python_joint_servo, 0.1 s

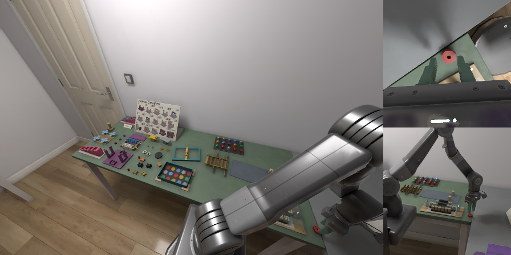R joints 57 52 86 0 42 -117, 287 -462 50, 0 1 -100, -87 50 1, 38. Torso joints 475. Base. Camera -87 26 751, 75 27 -60, 34 -94 0
arm.servo_j([0.986, 0.912, 1.508, 0.000, 0.727, -2.033])
arm.gripper.move(0.038)
torso.move(0.475)
base.move(0.000, 0.000, 0.000)

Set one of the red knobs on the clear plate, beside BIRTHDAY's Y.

arm.servo_j([0.985, 0.929, 1.515, -0.002, 0.697, -2.031])
